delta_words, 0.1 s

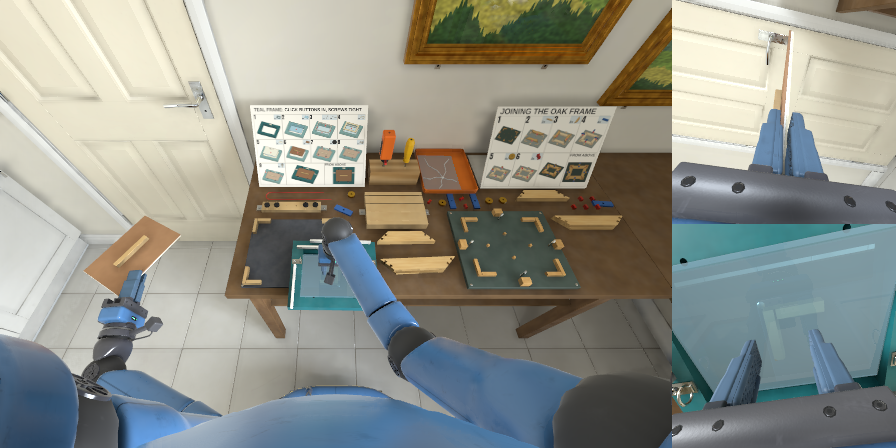R -6 825 405, -4 100 3, -100 -4 -1, 50. L -502 676 312, -9 1 100, 1 100 -1, 10. Base. Head 0 55. Camera 856, 0 82 57, 100 0 0

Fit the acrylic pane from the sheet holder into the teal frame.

R down 1 away 11 tipaway 0 L away 1 tipaway 0 close 10 B500500500 E499500
